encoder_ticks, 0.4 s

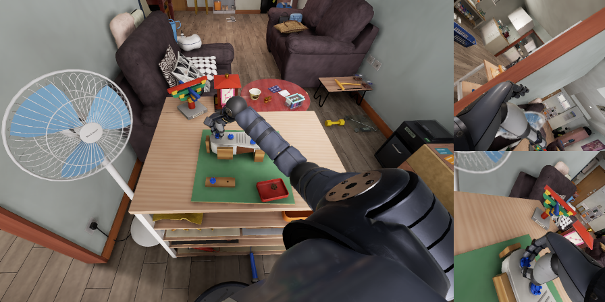R joints 26 33 -9 85 30 -70 7, 615 -378 895, 0 0 -100, 100 -4 0, 17, tips 13 29 124, 24 61 125, 6 61 125, -10 40 58, -21 40 53. L joints 18 28 51 119 82 -78 68, 458 419 1293, 52 -84 13, -85 -52 3, 96, tips 15 12 123, 21 -106 124, 4 -106 125, -13 -107 122, -28 -104 102. Torso joints 759. Base. Head -37 49. Camera 111 -47 1467, 53 -40 -75, -60 -80 0
2344,2424,1946,3012,2394,1250,2131,17,13,29,124,24,61,125,6,61,125,-10,40,58,-21,40,53,2252,2368,2633,3399,2986,1163,2820,96,15,12,123,21,-106,124,4,-106,125,-13,-107,122,-28,-104,102,759,0,0,2048,1626,2602

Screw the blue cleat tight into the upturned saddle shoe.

2391,2262,1948,2988,1945,1035,2659,3,17,45,119,22,54,123,6,54,122,-10,41,57,-21,42,51,2253,2368,2631,3398,2985,1163,2820,96,15,12,123,21,-106,124,4,-106,125,-13,-107,122,-28,-104,102,758,0,0,2048,1627,2602
